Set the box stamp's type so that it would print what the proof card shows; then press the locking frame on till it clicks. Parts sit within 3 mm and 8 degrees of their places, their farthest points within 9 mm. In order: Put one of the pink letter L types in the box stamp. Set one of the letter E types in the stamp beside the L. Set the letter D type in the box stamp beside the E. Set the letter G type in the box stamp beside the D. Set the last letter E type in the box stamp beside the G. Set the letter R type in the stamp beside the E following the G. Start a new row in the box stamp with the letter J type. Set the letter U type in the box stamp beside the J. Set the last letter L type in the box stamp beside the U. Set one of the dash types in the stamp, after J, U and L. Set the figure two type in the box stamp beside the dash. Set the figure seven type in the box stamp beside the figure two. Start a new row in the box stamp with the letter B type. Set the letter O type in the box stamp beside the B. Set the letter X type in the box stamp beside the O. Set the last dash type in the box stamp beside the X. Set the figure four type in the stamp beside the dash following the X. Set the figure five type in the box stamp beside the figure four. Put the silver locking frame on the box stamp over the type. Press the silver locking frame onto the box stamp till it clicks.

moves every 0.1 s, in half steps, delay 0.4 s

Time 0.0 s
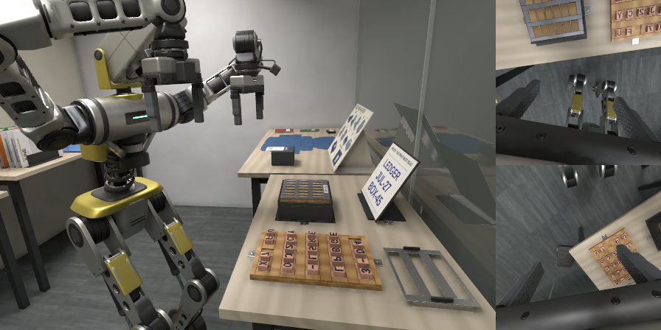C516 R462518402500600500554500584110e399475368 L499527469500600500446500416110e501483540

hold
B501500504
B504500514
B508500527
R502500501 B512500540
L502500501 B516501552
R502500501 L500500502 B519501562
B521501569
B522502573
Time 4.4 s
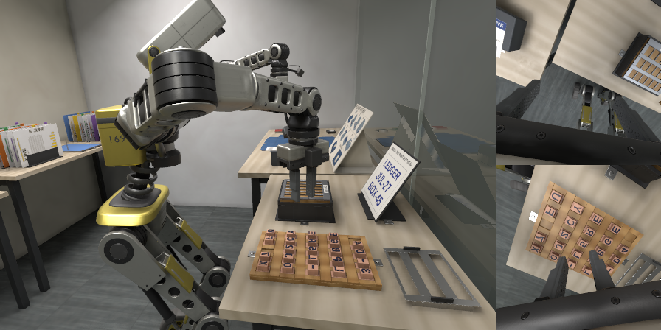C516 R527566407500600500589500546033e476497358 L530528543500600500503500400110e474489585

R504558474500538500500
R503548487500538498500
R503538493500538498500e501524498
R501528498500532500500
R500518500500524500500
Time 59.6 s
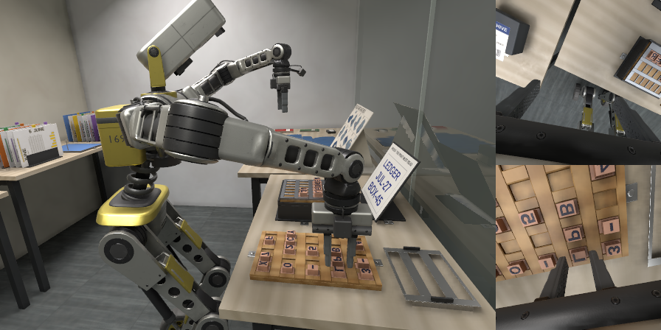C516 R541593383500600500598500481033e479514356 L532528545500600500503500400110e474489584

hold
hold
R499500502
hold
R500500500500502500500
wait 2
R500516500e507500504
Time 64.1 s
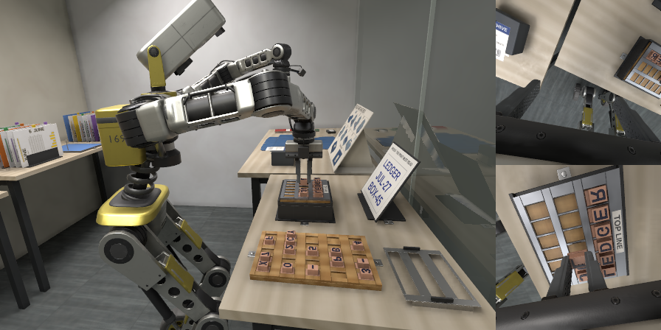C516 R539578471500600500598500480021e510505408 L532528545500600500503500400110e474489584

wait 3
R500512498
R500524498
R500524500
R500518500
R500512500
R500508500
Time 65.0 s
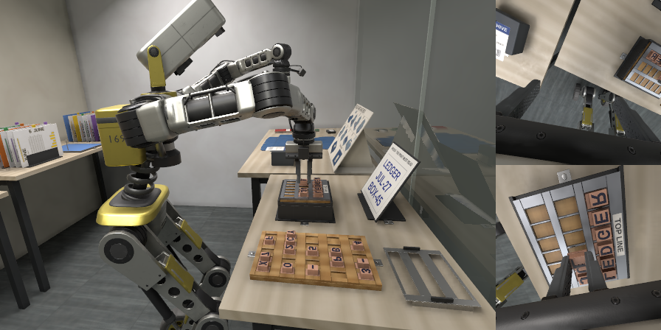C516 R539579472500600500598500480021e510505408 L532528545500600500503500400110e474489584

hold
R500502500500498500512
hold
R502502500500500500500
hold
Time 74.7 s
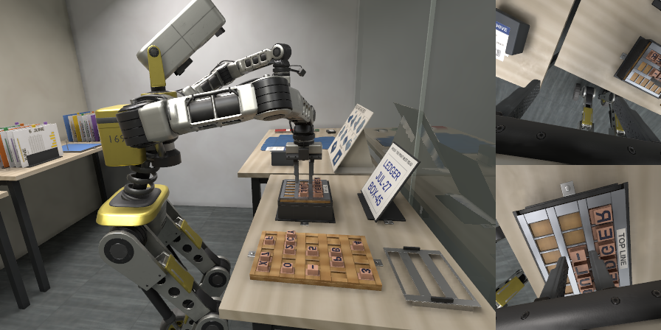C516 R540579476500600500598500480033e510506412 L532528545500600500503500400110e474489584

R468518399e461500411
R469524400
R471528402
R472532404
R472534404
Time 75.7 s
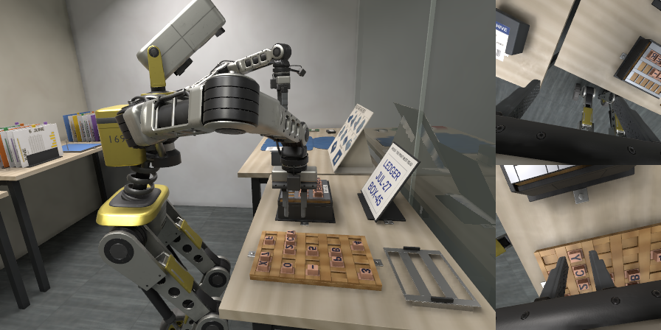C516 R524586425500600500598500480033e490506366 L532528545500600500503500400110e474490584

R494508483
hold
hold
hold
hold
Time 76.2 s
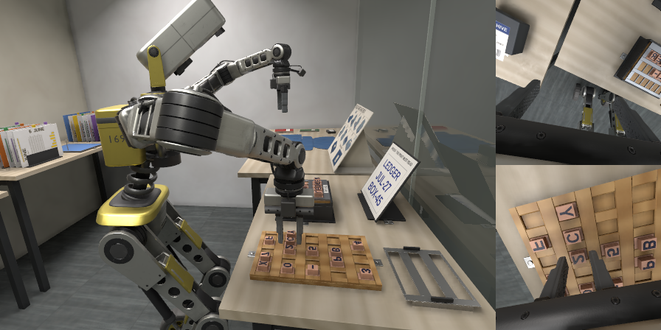C516 R519593407500600500598500480033e477511355 L532528545500600500503500400110e474490584

R500514500
R500528500
R500524500
R502510500
hold
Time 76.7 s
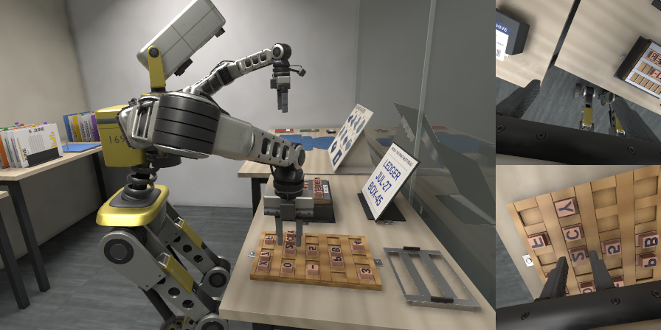C516 R519593406500600500598500480033e476511354 L532528545500600500503500400110e474490584

hold
R500500500500500500467
hold
hold
hold
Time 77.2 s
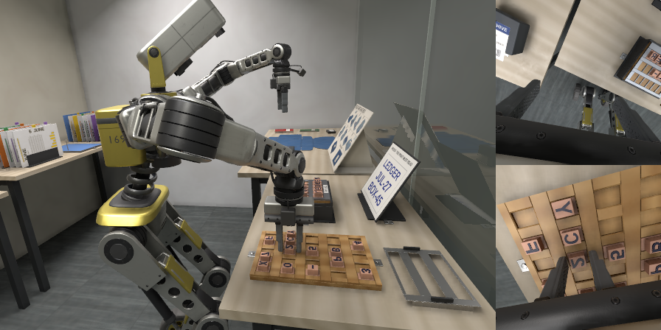C516 R519597406500600500598500480033e477513355 L532528545500600500503500400110e474490584

R500498500
R500488500
R500472500
R501446506
R506426515
R512426542
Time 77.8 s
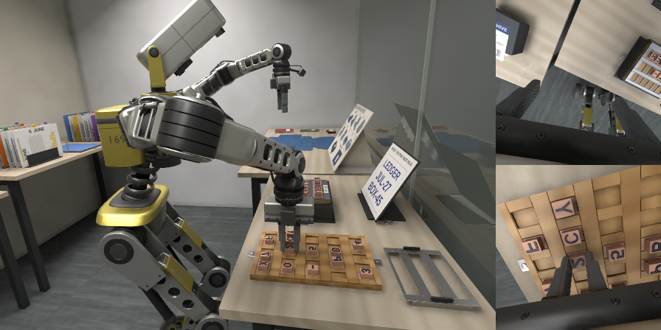C516 R519597406500600500598500480021e477512355 L532528545500600500503500400110e474490584

R521438571
R527458590e567466558
R529476598e572472570
R529490600e569482576
R530498602e564490580
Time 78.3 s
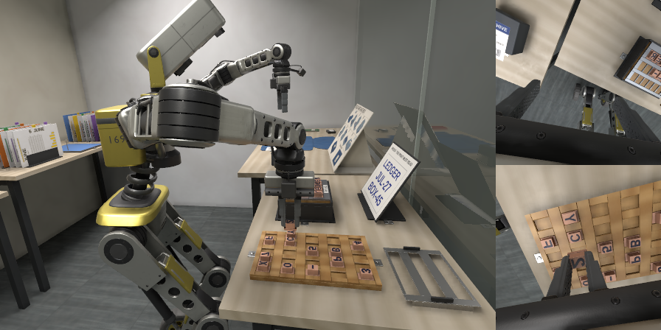C516 R520581413500600500598500480021e477508356 L532528545500600500503500400110e474490584

R530500602
R530500602
R532500601
R532500601
R530500602
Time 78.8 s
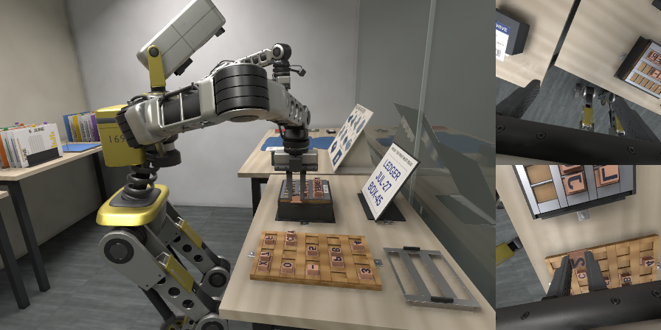C516 R528576439499600499598500480021e496502375 L532528545500600500503500400110e474489584

R529500600
R528502594
R525504582
R517508558
R510508535
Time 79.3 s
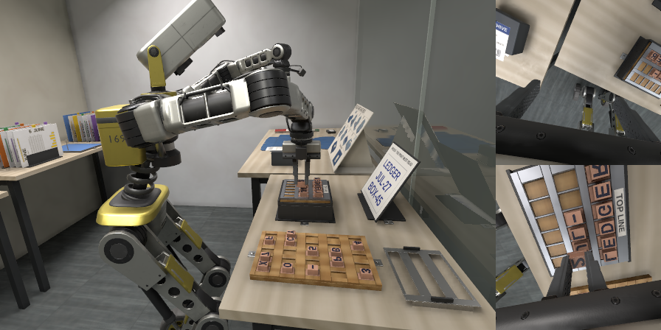C516 R537576467499600499598501480021e508504400 L532528545500600500503500400110e474489584

R506506515
hold
hold
hold
R500512498
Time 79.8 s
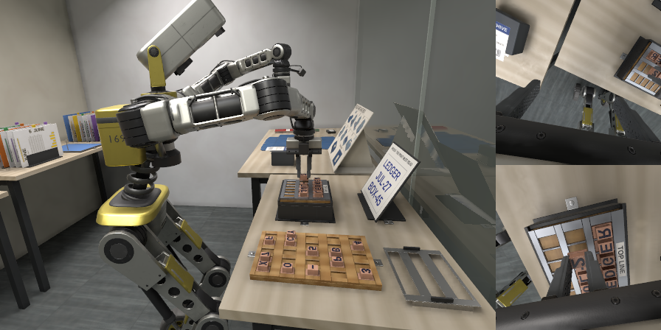C516 R542578483499600500598500480021e511508420 L532528545500600500503500400110e474489584

R500524498
R500526498e501506504
R500518500
R500510500
R500508500
R500508500
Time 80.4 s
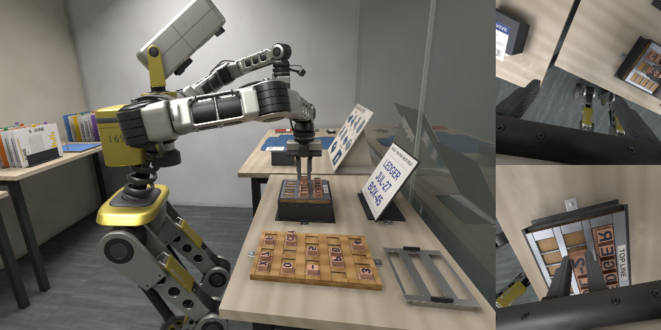C516 R542580483500600500598500480021e511509420 L532528545500600500503500400110e474489584

R500504500500500500512
hold
R502498500
R500486500
R499474496
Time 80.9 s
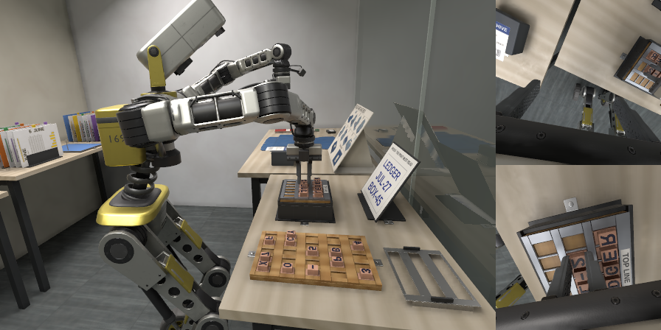C516 R542583483500600500598500480021e511510421 L532528545500600500503500400110e474489584

R488468474
R475470446
R466482422
R458494407
R454502400
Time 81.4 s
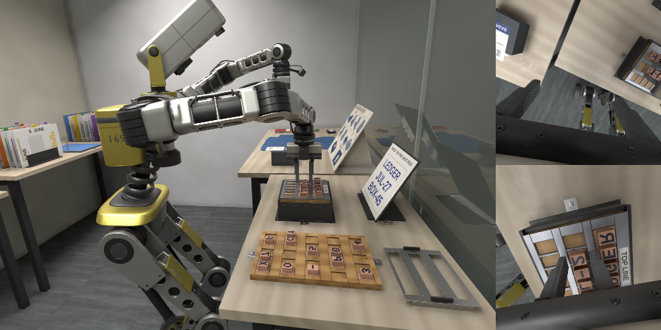C516 R542581483500600500598500480033e511509420 L532528545500600500503500400110e474489584

R454506398
R454514398
R454518400e457498409
R455522402e449498411
R457524401
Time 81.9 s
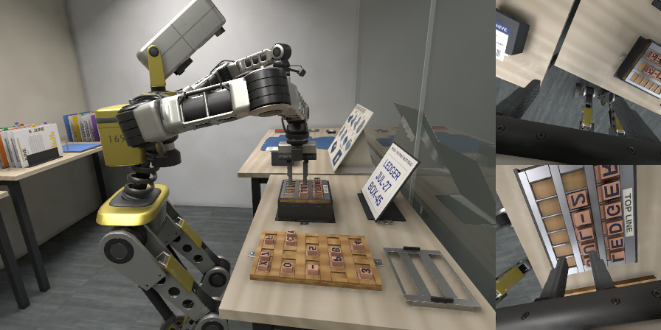C516 R532577462500600500598500480033e507503397 L532528545500600500503500400110e474489584

R457526401
R457528401
R455530404
R456530406
R458528409
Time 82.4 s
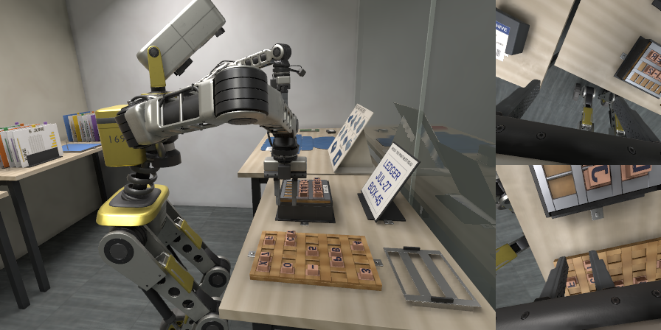C516 R520582435500600500598500480033e494503372 L532528545500600500503500400110e474490584

R463526418
R473520438
R483514461
R492506481
hold
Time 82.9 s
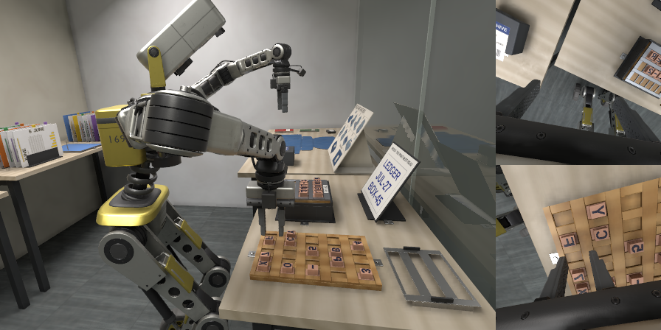C516 R508589410500600500598500480033e471511352 L532528545500600500503500400110e474490584

hold
hold
hold
R500516500e502512500
R500530500e504518501 Le498492499
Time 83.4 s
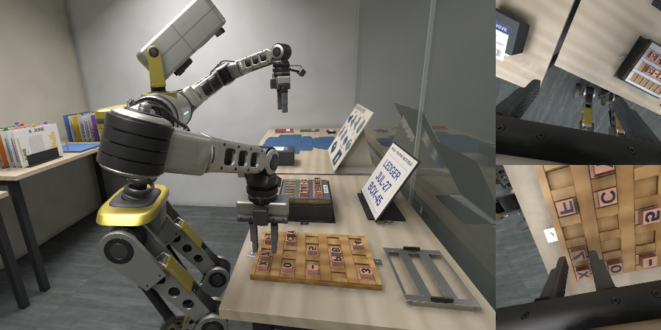C516 R503593400500600500598500480033e460515347 L532528545500600500503500400110e474490584

R500524500
R502510500
R500504500
hold
R500500500
R500500500500500500467
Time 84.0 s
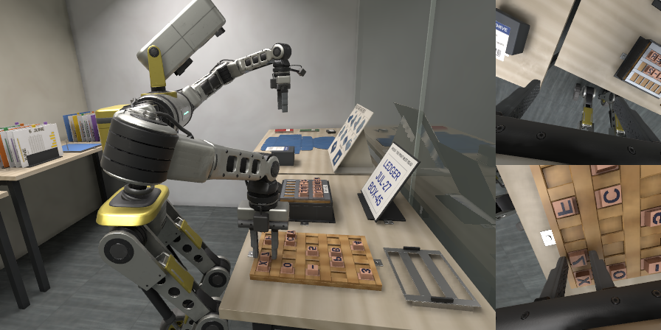C516 R503597400500600500598500480033e461517347 L532528545500600500503500400110e474488584

hold
hold
hold
R500496500
R500484500
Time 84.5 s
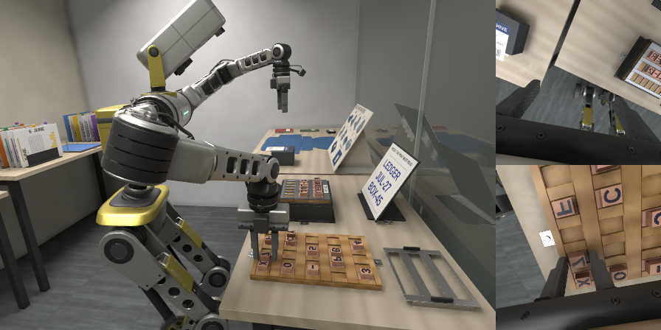C516 R504597400500600500598500480028e462517347 L532528545500600500503500400110e474489584

R502468501
R504444507
R508424519
R519426547
R532440575
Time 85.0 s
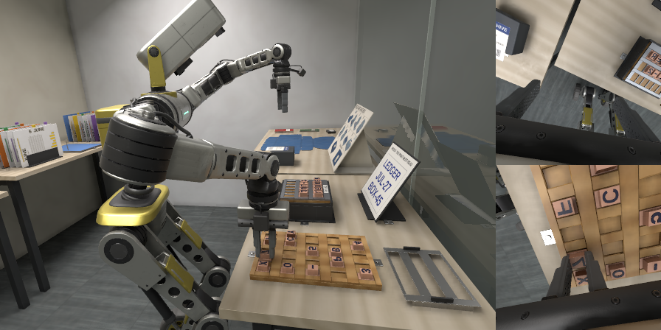C516 R504595400500600500598500480021e461517347 L532528545500600500503500400110e474489584

R542462591e598462553
R543480599e602464569
R544492601
R544498603
R542500603
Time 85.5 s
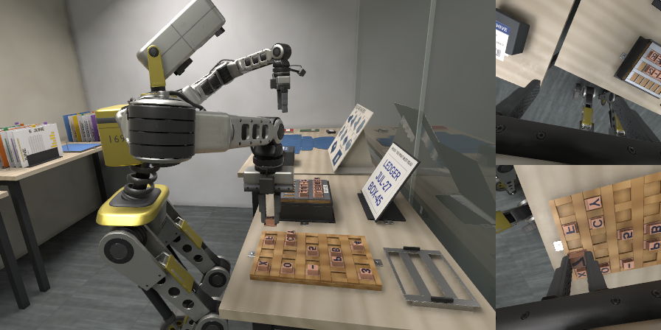C516 R509578412500600500598500480021e469512350 L532528545500600500503500400110e474489584

R544500601
R544500601
R544500601e551496597
R544500601
R546500600
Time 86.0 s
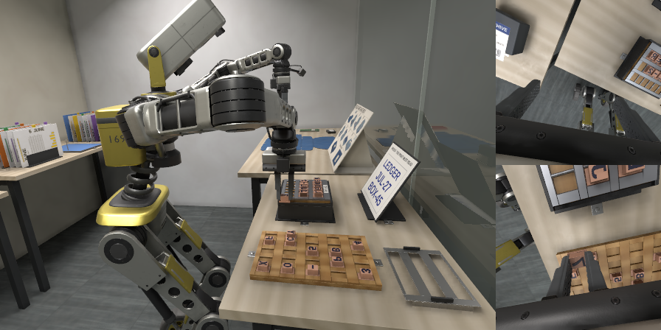C516 R521576440499600499598501480021e494506371 L532528545500600500503500400110e474489584

R544500601
R544500601
R542500595
R538504584
R528508559
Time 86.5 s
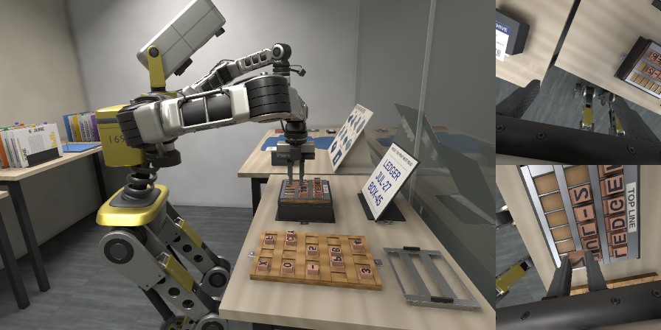C516 R533576467499600500598501480021e508506398 L532528545500600500503500400110e474489584

R518510535
R511506514
hold
hold
hold
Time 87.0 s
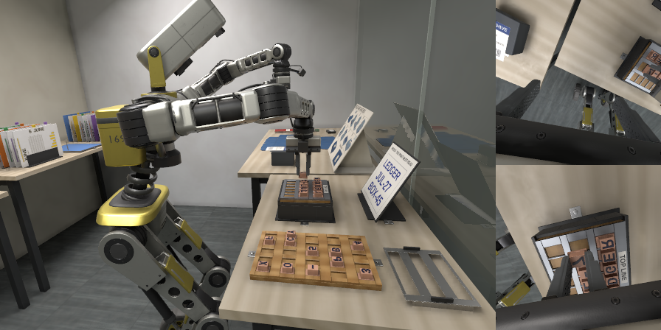C516 R542577489499600500598501480021e511511424 L532528545500600500503500400110e474489584

R500512498
R500522498
R500522498
R500516500
R500512500
R500508500
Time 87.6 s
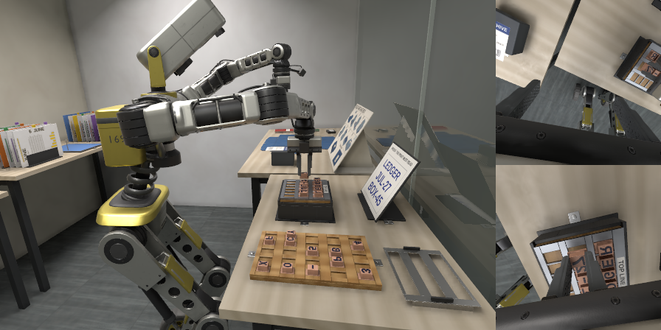C516 R543579489500600500598500480021e511512426 L532528545500600500503500400110e474489584

R500504500
R500502500500500500512
hold
hold
hold
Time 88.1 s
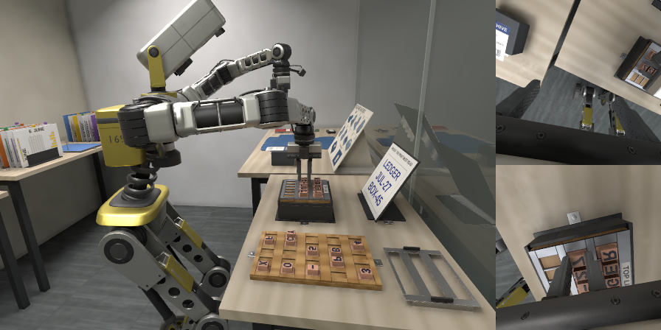C516 R543583489500600500598500480021e511514426 L532528545500600500503500400110e474489584

R500498500
R500488500
R499476496
R500470473
R502470446
R504480419
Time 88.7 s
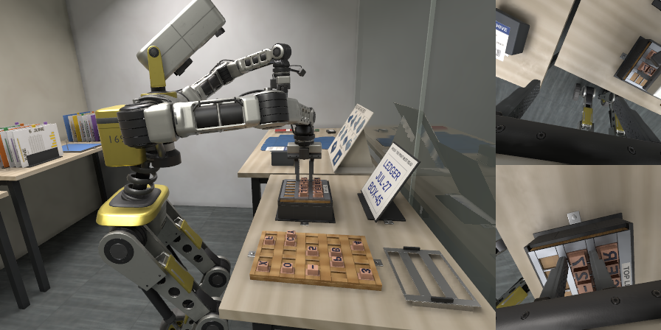C516 R543583489500600500598500480033e511514426 L532528545500600500503500400110e474489584

R504492401
R504500392e488486402
R503504390
R503508390
R502514393
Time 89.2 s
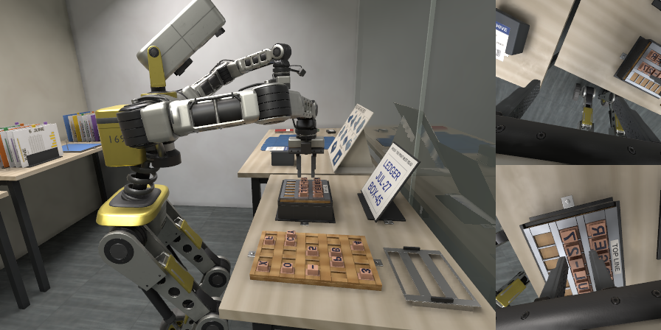C516 R543576479500600500598500480033e511510415 L532528545500600500503500400110e474489584

R502518395
R502524395
R504528394
R503532397
R503534399e460508443
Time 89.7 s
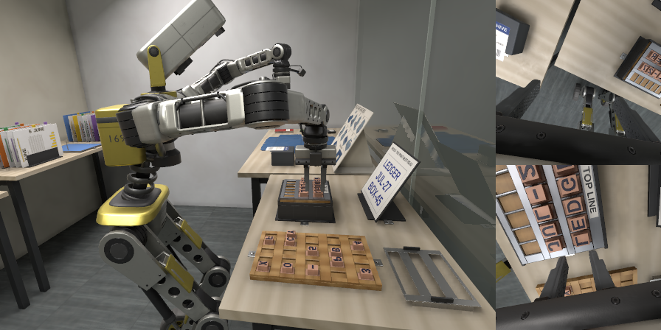C516 R544578449500600500598500480033e505509390 L532528545500600500503500400110e474488584

R503534399
R505530405
R501530416
R502524436
R501514461
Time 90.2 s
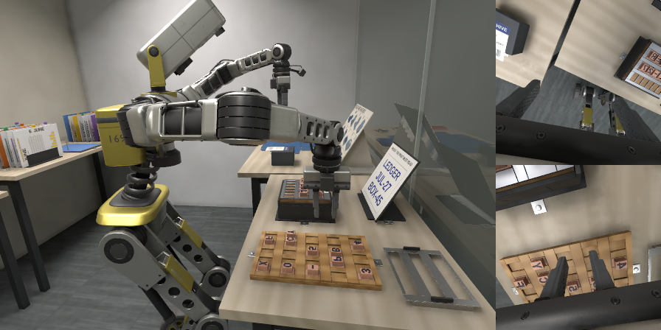C516 R544586421500600500598500480033e495512372 L532528545500600500503500400110e474489584

R502506481
R501502494
hold
hold
hold
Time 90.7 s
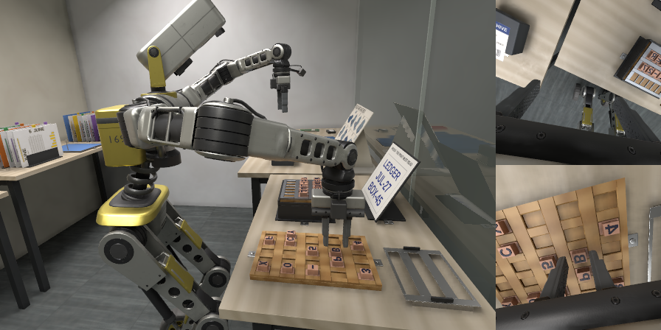C516 R545592402500600500598500480033e488515363 L532528545500600500503500400110e474489584

hold
R500500502
hold
R500500502
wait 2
R498514500
R498528500
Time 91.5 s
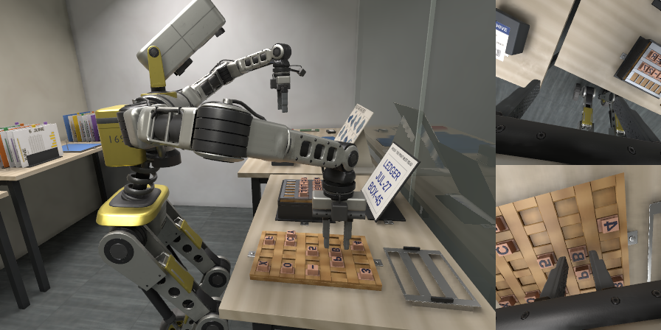C516 R545593401500600500598500480033e488516363 L532528545500600500503500400110e474489584

R500524500
R500512500
hold
hold
R500500500500500500467
hold
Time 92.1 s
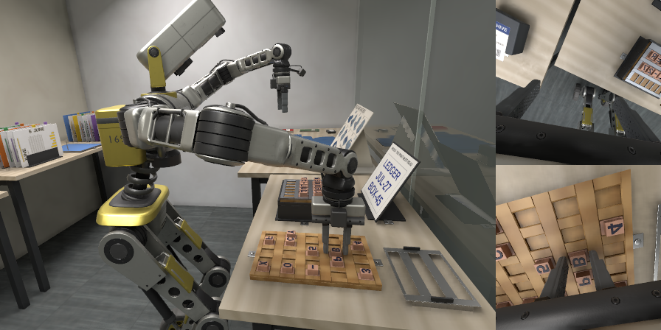C516 R545597401499600500598501480033e488517364 L532528545500600500503500400110e474489584

hold
R500500500
R500498500
R500488500
R500472500
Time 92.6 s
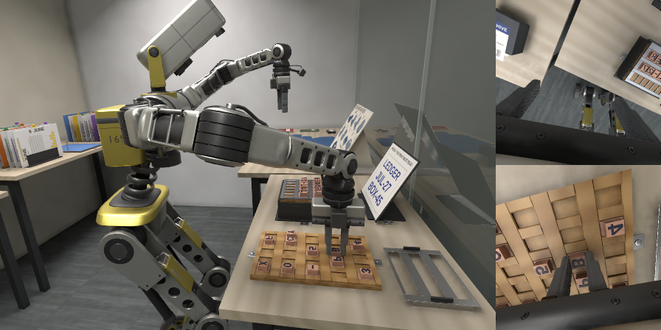C516 R545597401500600500598500480021e488517364 L532528545500600500503500400110e474489584

R499450504
R497432513
R490428535
R481436560e509466512
R475456580
R472472591500500500500
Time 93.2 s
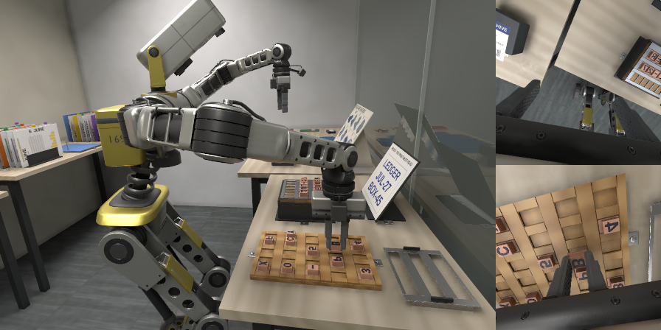C516 R545591401500600500598500480021e488515363 L532528545500600500503500400110e474489584

R471488595
R471494595
R469498595
R469500595e538492557
R469500597e537488563
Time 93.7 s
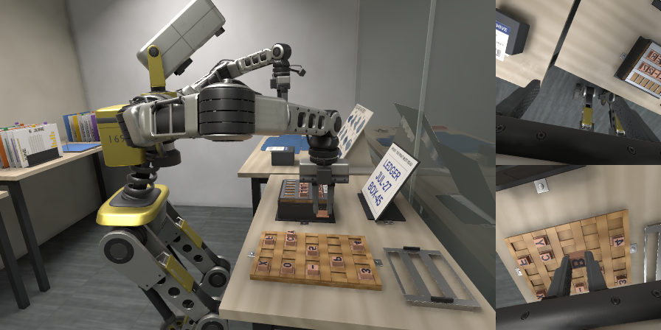C516 R540577418500600500598500480021e491508367 L532528545500600500503500400110e474489584

R471500595
R473502586
R476504575
R484508553
R489510531
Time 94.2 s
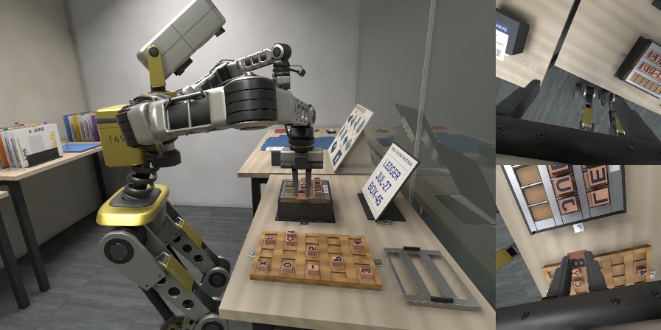C516 R532576444500600499598500480021e501506381 L532528545500600500503500400110e474489584

R495506513
hold
hold
hold
hold
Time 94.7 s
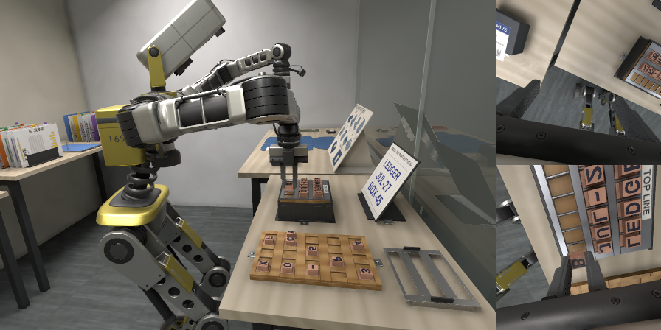C516 R526578461500600500598500480021e507507394 L532528545500600500503500400110e474489584

hold
R501502498
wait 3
R500510500
R500522500
R500524500
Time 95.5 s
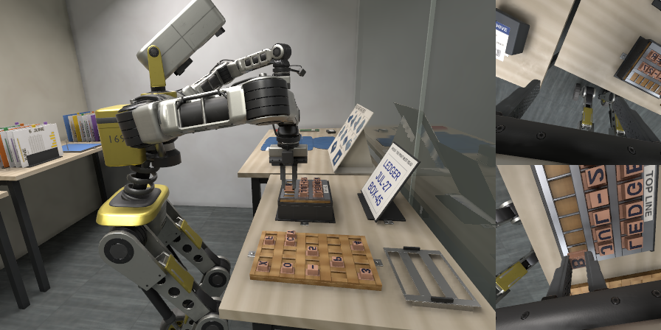C516 R526578462500600500598500480021e507507394 L532528545500600500503500400110e474489584

R500520500
R500512500
R500506500
R500504500
R500504500500500500512
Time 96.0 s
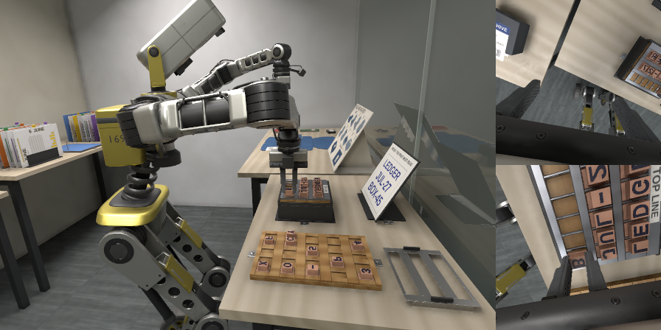C516 R526582462500600500598500480021e507509394 L532528545500600500503500400110e474489584

hold
R500502500
hold
R500496500
R500488500
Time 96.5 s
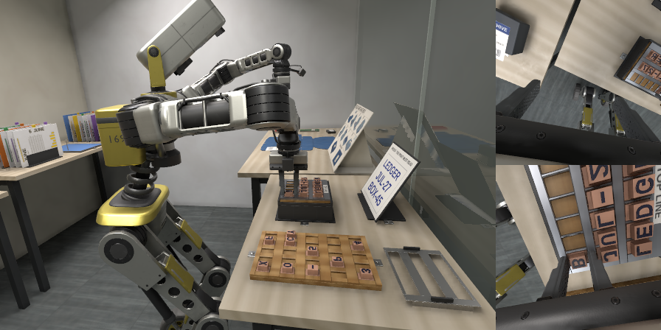C516 R526584462500600500598500480033e507510394 L532528545500600500503500400110e474489584

R499478496
R497470478
R493470452
R489486425
R487504407e458496417
R485518399e449500413
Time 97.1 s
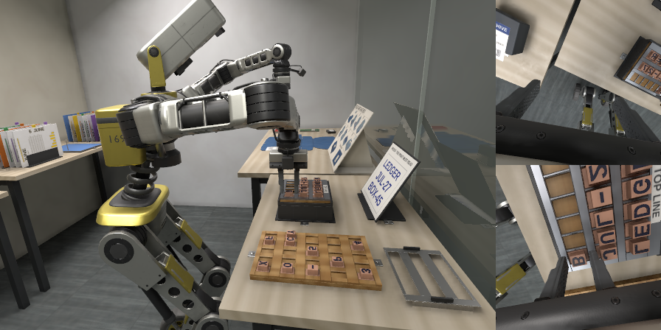C516 R526581461500600500598500480033e507509394 L532528545500600500503500400110e474489584

R485522399
R485524399
R485524399
R485526399
R485526399
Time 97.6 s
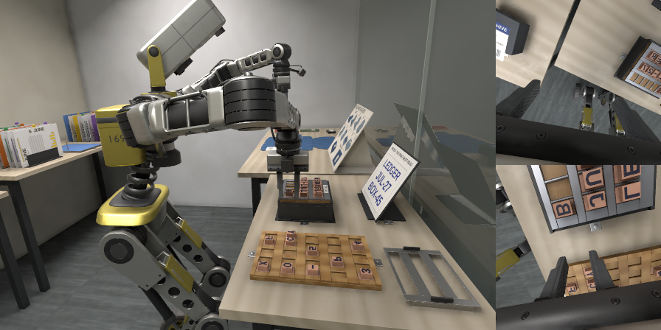C516 R523579441500600500598500480033e498507376 L532528545500600500503500400110e474489584

R485526399
R485526401e428512457
R487524407
R487522419
R490518439
